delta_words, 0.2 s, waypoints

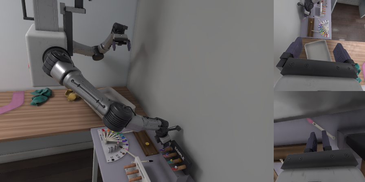R 280 753 839, 38 91 17, 40 1 -92, 18. L -60 308 1251, 26 60 -76, -95 4 -30, 94. Base. Camera 1614, 6 45 89, 99 -14 0

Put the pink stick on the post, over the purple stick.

R right 10 down 24 away 6 tipaway 0 L right 0
